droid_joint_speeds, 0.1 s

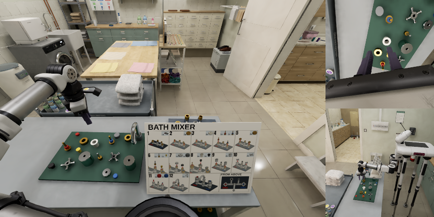R joints -86 103 85 91 76 94 56, 660 342 1041, 0 -1 -100, -88 -48 0, 35. Torso joints 662. Base. Camera 254 0 1461, 75 0 -66, 0 -100 0

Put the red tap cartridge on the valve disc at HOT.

[-0.20, -0.05, 0.05, -0.48, 0.09, 0.06, 0.68, 0.68, 0.000, 0.000, 0.000, 0.00]
